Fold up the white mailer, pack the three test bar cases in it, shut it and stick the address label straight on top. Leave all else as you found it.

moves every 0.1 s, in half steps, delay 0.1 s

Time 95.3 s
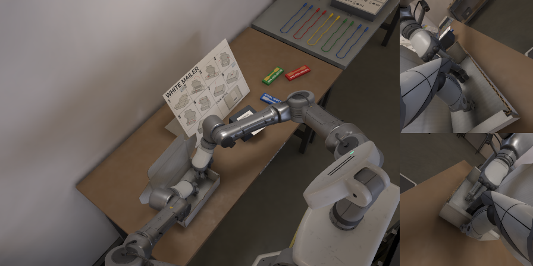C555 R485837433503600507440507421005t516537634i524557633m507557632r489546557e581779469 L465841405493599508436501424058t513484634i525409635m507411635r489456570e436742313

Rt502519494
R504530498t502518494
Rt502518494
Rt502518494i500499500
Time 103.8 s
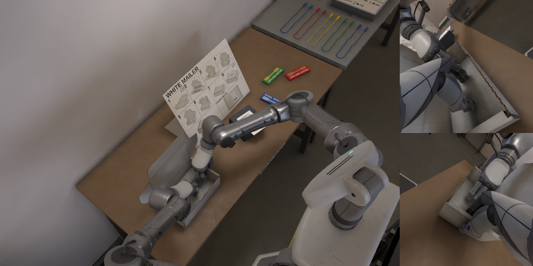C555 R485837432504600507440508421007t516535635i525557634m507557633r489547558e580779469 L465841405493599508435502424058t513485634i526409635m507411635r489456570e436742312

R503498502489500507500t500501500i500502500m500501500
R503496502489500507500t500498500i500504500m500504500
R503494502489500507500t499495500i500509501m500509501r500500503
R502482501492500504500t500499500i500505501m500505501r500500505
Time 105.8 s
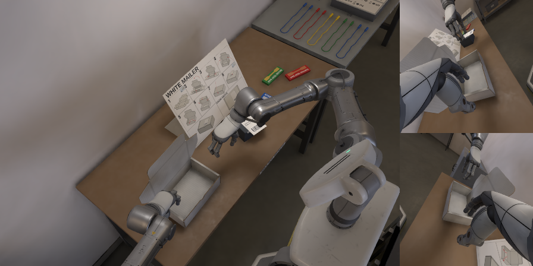C555 R506805441494600496416493446062t512512634i525589635m507590635r489544571e614761477 L453809377500600507462506408062t512488634i526410636m507410636r489457571e436720273

L480486454498490496500
hold
hold
hold
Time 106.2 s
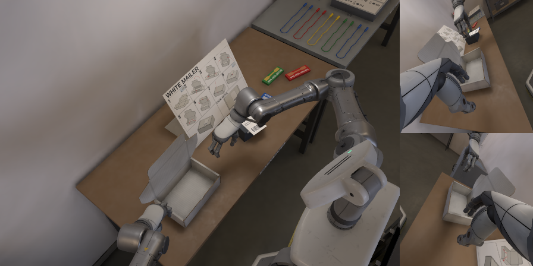C555 R506805441495600496416493446062t512512634i525589635m507590635r489544571e614761477 L448805367503600507470507405062t512488634i526410636m507410636r489457571e440715263

hold
hold
R504498498 L504498495
hold
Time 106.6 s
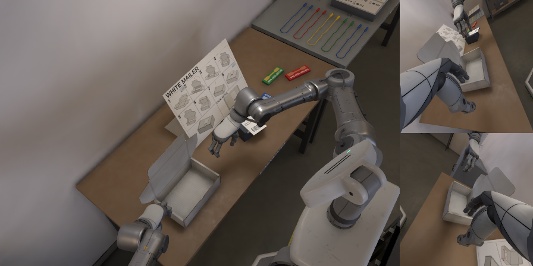C555 R506805441494600496416493446062t512512634i525589635m507590635r489544571e614761477 L448805367503600506470507405062t512488634i526410636m507410636r489457571e439715263

R503498500 L502498497
hold
hold
R508498503
R527496534500496500500
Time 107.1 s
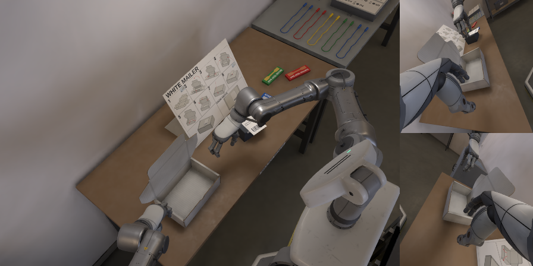C555 R506805441494600496416493446062t512512634i525589635m507590635r489544571e614761477 L448805366503600506470507405062t512488634i526410636m507410636r489457571e440715262

R551494565500492500500
R563494582501492498500
R563494585501492498500
R562494583501490498500
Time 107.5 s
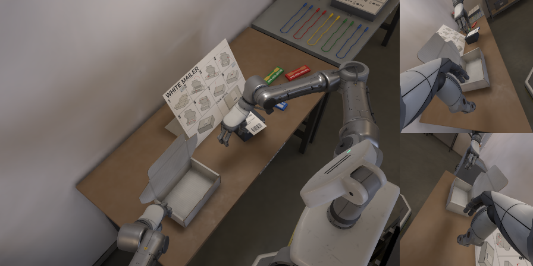C555 R516804456495600497419494442062t512512634i525590635m507590635r489544571e624753477 L448805366503600506470507405062t512488634i526410636m507410636r489457571e440715262

R562494583501490498500
R563494585502490497500
R563496582502492497500
R561502581501492496500
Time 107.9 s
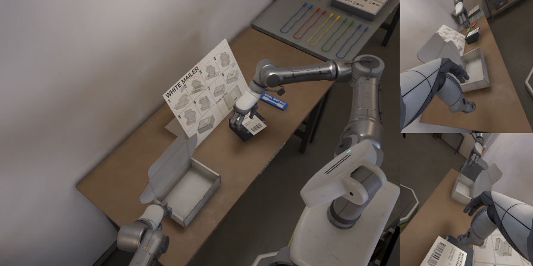C555 R530803474495600498423495436062t512512634i525590635m507590635r489544571e633745476 L448805366503600506470507405062t512488634i526410636m507410636r489457571e440715262

R561510581501490496500
R560522579502490497500
R559534577502490497500
R558540575502490497500
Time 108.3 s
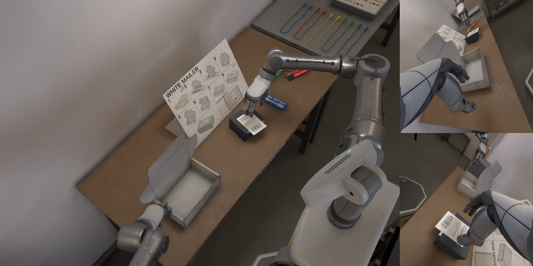C555 R543806492497600498428496431062t512512634i525590635m507590635r489544571e637743475 L448805366502600506470507405062t512488634i526410636m507410636r489457571e440715262

R556544574502492497500
R556544574502492497500e478526506
R556544574502490497500e468528508
R556544574502490497500e464530507
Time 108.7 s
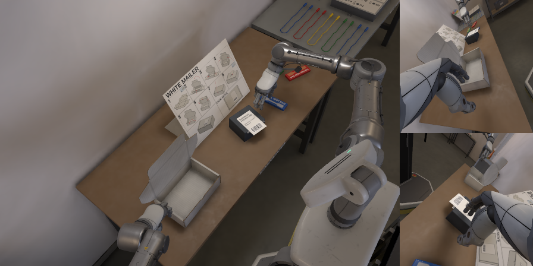C555 R555816508497600498432497426062t512512634i525590635m507590635r489544571e635748475 L448805366502600506470507405062t512488634i526410636m507410636r489457571e440715262

R556544574502490497500
R556544574504490495500
R551540568504492495500
R532526540
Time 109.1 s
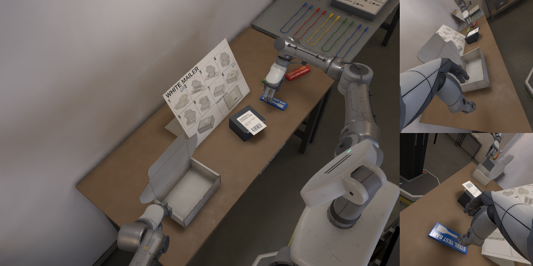C555 R567825525498600499438498422062t512512634i525590635m507590635r489544571e627755476 L448805366502600506470507405062t512488634i526410636m507410636r489457571e440715262

R511510511502498497500
hold
hold
hold
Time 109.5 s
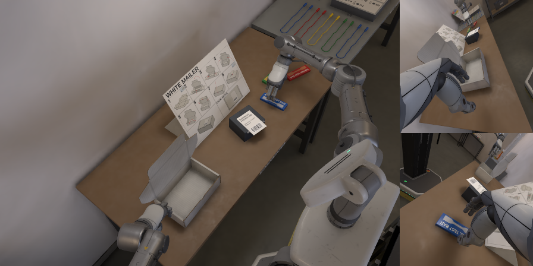C555 R569827529499600500439499421062t512512634i525590635m507590635r489544571e622757477 L448805366502600506470507405062t512488634i526410636m507410636r489457571e440715262

R500498497
R497514498
R494544498
R494560498
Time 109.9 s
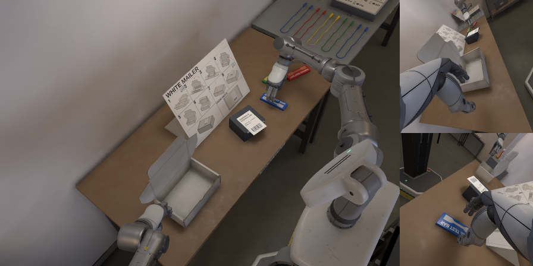C555 R569830529499600500439500421062t512512634i525590635m507590635r489544571e621758477 L448805366502600506470507405062t512488634i526410636m507410636r489457571e440715262

R497554498
R500538497
R500522497
R500508497
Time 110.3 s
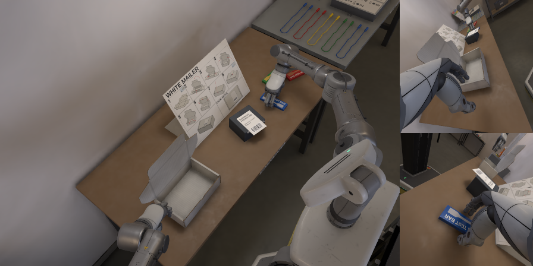C555 R568841529499600500439499421062t512512634i525590635m507590635r489544571e615764476 L448805366502600506470507405062t512488634i526410636m507410636r489457571e440715262

hold
hold
Rt501504500i500498500m500499500
Rt501507500i500494500m500495500
Rt502510500i500491500m500492500
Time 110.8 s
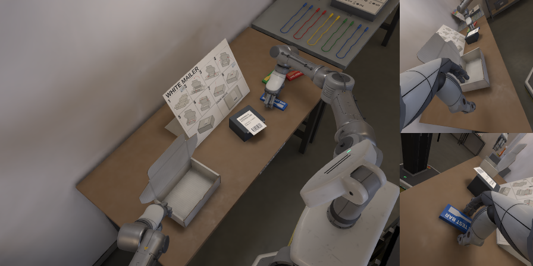C555 R568842529499600500439500421059t513513634i525589635m507589635r489544571e614765476 L448805366502600506470507405062t512488634i526410636m507410636r489457571e440715262

Rt502511500i500490500m500489500
Rt502510500i500489500m500489500
Rt500499500i500500501m500499500
Rt500504499i500499499m500500499r500500499
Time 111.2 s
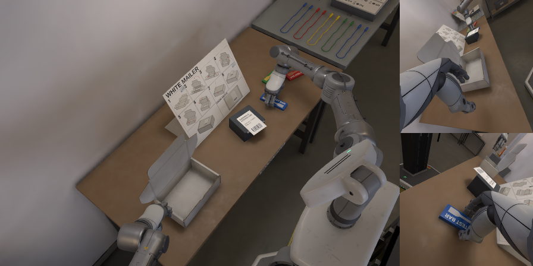C555 R568842529499600500439500421039t514523634i526578636m507578635r489544571e614765476 L448805366502600506470507405062t512488634i526410636m507410636r489457571e440715262

Rt501513497i499495498m500497498r500500497
R501496496t501520495i499491497m500492497
R501486496t501518496m500492498r500500497
R501468496t501518496i499489498m500490498r500500497
R502436497t501518496r500500497e518468509
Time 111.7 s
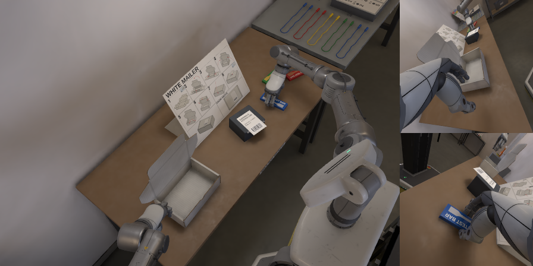C555 R568841529500600500439500421037t514525633i525578635m507579634r489544568e614765476 L448805366502600506470507405062t512488634i526410636m507410636r489457571e440715262

R502414497t501518496r500500497e525454510
R502436497t501519495r500501497
Rt501519495r500501497
R500496497t501519495r500501497
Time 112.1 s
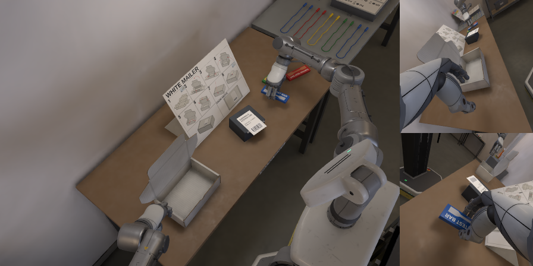C555 R568828529500600501439500421037t514525634i526578635m507578635r489544564e621757477 L448805366502600506470507405062t512488634i526410636m507410636r489457571e440715262

Rt501519495
R495496491500502500500t501519495r500501498
R471488462500512500500t501519495
R447480431500526500500t501519495r500502499
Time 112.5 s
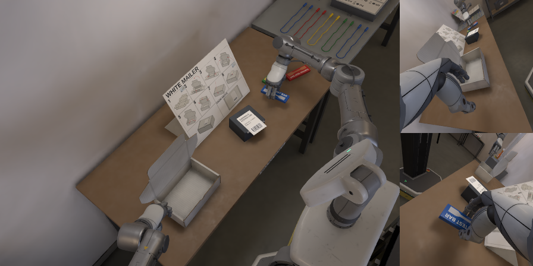C555 R568828529500600500439500421037t514525634i526578635m507578635r489545561e621757477 L448805367503600506470507405062t512488634i526410636m507410636r489457571e440715262

R436476412500532500500t501519495
R432476409499532502500t501519495e550476488
R430478410500532503500t501519495e536472493
R430478410500532503500t501519495
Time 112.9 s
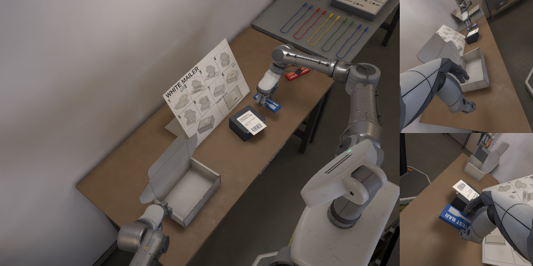C555 R555824513501600500424501436037t514525633i526578635m507578635r489547560e634753475 L448805366502600506470507405062t512488634i526410636m507410636r489457571e440715262

R433478410498534503500t501519495
R433478410498534503500t501519495
R432476412500532503500t501519495
R432476412500532503500t501519495
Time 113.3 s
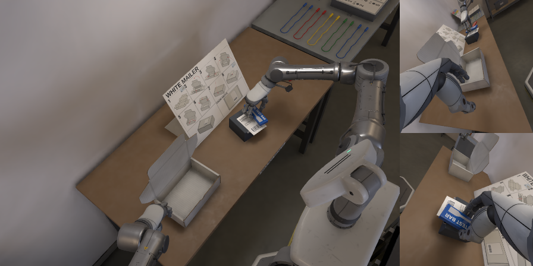C555 R540820494501600500410501456037t514525633i526578635m507578635r489547560e639747473 L448805366503600506470507405062t512488634i526410636m507410636r489457571e440715262

R430478410500532503500t501519495
R429480409500532503500t501519495
R430482410500532503500t501519495
R430488410500532503500t500519495
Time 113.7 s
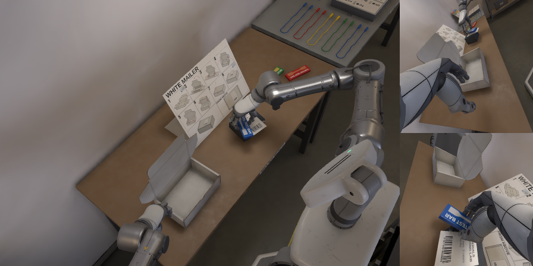C555 R526816476501600500402501479037t514525633i526578635m507578635r489547560e635750474 L448805366502600506470507405062t512488634i526410636m507410636r489457571e440715262

R430494410500532503500t500519495
R430496410500534503500t500519496
R430500410500534503500t500519496m499490497
R430500410502532501500t500519496
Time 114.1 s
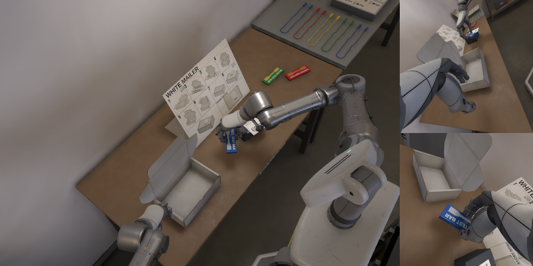C555 R511815457500600500400500503037t514525634i526578635m507578635r489547560e623768473 L448805366502600506470507405062t512488634i526410636m507410636r489457571e440715262

R430502410502532501500t500519495i499491499
R430502410502532501500t500520495
R430502410500532500500t500519495m500491497
R430502410501532498500t500519495i499490498
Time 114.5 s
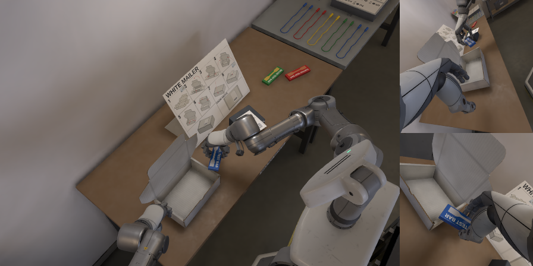C555 R495815438499600500404499528037t514525634i526578635m507578635r489547560e599787466 L448805366502600506470507405062t512488634i526410636m507410636r489457571e440715262

R430502410501532498500t500519495
R432502412502532501500t500519495
R433502410502530501500t500519495e381524422
R434508418501528498500t500519495e391512425
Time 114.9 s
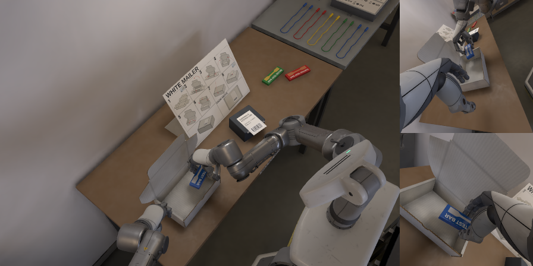C555 R480816419500600500414500550037t514525634i526578635m507578635r489547560e572798452 L448805366503600506470507405062t512488634i526410636m507410636r489457571e440715262

R447530461501518498500t500519495
R461554505t500519495
R480564520t500519495
R495564514t500519495
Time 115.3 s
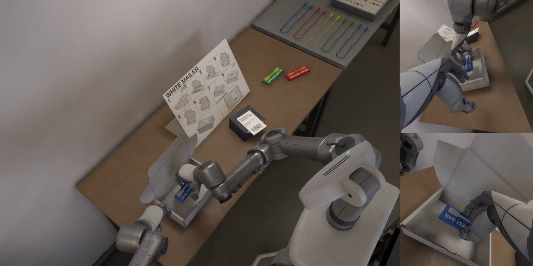C555 R468822410501600501422500562037t514525634i526577635m507578635r489547560e558801441 L448805366503600506470507405062t512488634i526410636m507410636r489457571e440715262

R501564506t500519495e521516496
R500562503t500519495e518514496
R502546504t500519495e514510495
R503530502t500515497i499493499m499493498e510508497
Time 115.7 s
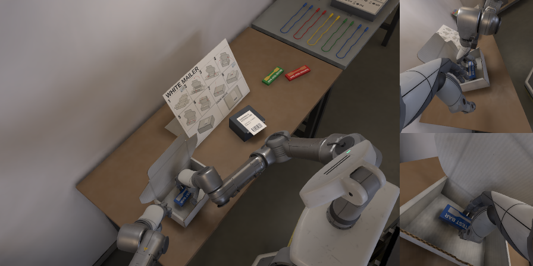C555 R466836412501600501421500562037t514525634i526578635m507578635r489547560e561804440 L448805366503600506470507405062t512488634i526410636m507410636r489457571e440715262

R504518501t500505499i500498499m500498499e506504499
R504508501t500499500i500501500m500501500
hold
Rt500499500i500501500m500501500
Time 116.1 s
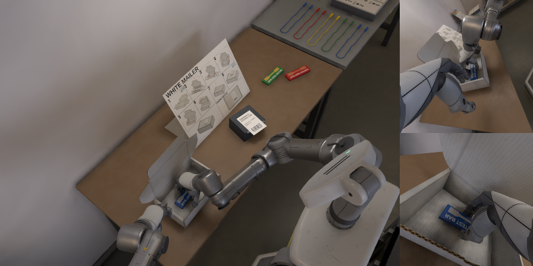C555 R466841412500600500421500562039t514524634i526579635m507579635r489547560e563805439 L448805366503600506470507405062t512488634i526410636m507410636r489457571e440715262

Ri500501500
Rt500498500i500503500m500503500
Rt499493500i500506500m500506500r500498503
Rt499492500i500507500m500507500r500497507
Rt499494500m500504500r500497507
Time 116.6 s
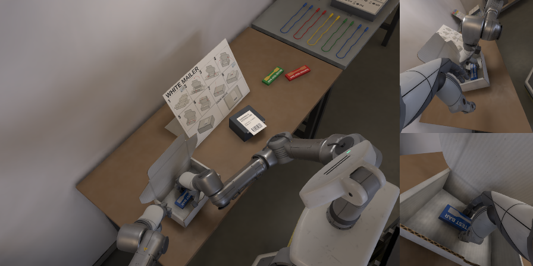C555 R466841412500600500421500562049t513519634i526584635m507584635r489546562e563805439 L448805366503600506470507405062t512488634i526410636m507410636r489457571e440715262

Rt500498500i500502500r500499507
R502500501
Rr500500503
R503498502
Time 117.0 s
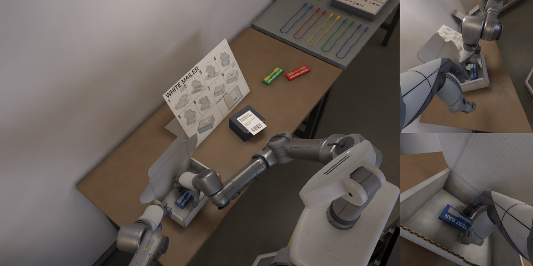C555 R466841412500600500421500562056t513515634i526587635m507587635r489544570e563805439 L448805366503600506470507405062t512488634i526410636m507410636r489457571e440715262

hold
hold
hold
R503492500
R503482500
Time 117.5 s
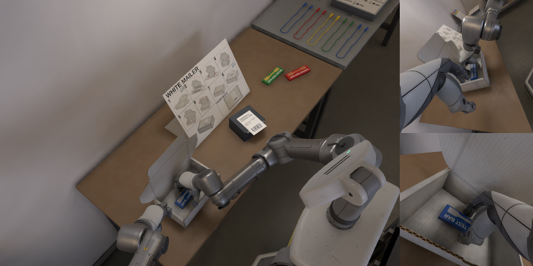C555 R466841412500600500421500562056t513515634i526587635m507587635r489544571e563805440 L448805366503600506470507405062t512488634i526410636m507410636r489457571e440715262

R504450498
R508420496
R515410491e476476512
R523416487e479478511
